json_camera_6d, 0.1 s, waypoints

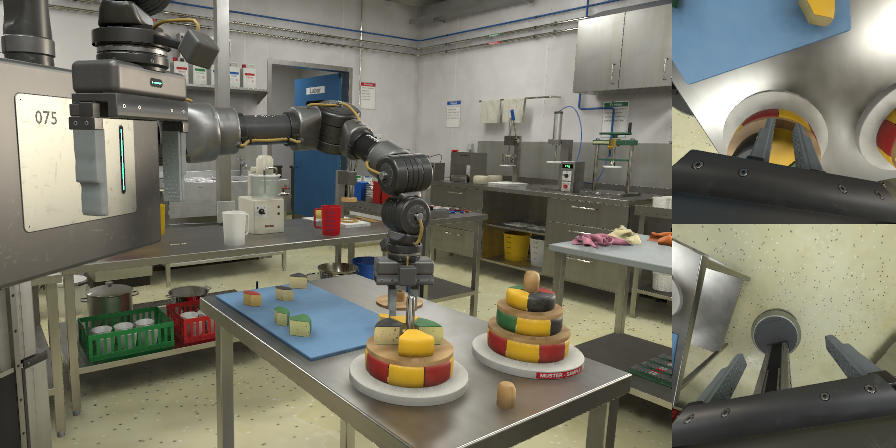R -193 -28 525, -2 99 15, -29 14 -95, 110. L 131 187 1068, -2 99 15, 100 0 7, 26. Base. Camera 439, 2 -99 -15
{"right": {"position": [-0.193, -0.028, 0.525], "rotation": [0.958, 0.059, -0.279, -0.285, 0.144, -0.948], "gripper": 0.110}, "left": {"position": [0.131, 0.187, 1.068], "rotation": [-0.071, -0.152, 0.986, 0.997, 0.004, 0.072], "gripper": 0.026}, "base": [0.000, 0.000, 0.000]}

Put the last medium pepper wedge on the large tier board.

{"right": {"position": [-0.193, -0.027, 0.525], "rotation": [0.958, 0.059, -0.280, -0.285, 0.144, -0.948], "gripper": 0.110}, "left": {"position": [0.131, 0.187, 1.066], "rotation": [-0.071, -0.157, 0.985, 0.997, 0.008, 0.073], "gripper": 0.026}, "base": [0.000, 0.000, 0.000]}
